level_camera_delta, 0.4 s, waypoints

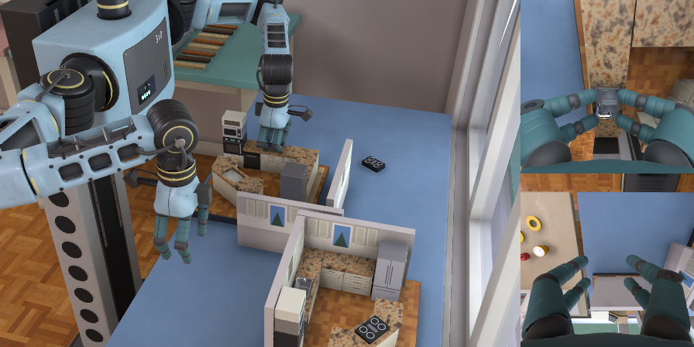R -130 667 729, 0 100 0, 26 0 96, 50, tips 19 -33 131, 19 33 131, -19 33 131, -19 -33 131. L 30 813 1225, -3 100 1, -28 0 -96, 20, tips 19 18 109, 19 -18 108, -19 -18 108, -19 18 108. Base. Camera 894, 0 59 81, 100 0 0

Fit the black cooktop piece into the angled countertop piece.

R500500500500500500501t500500500r500500500 L517450503500489500513t500506501i500494501m500494501r500506501 B500500500
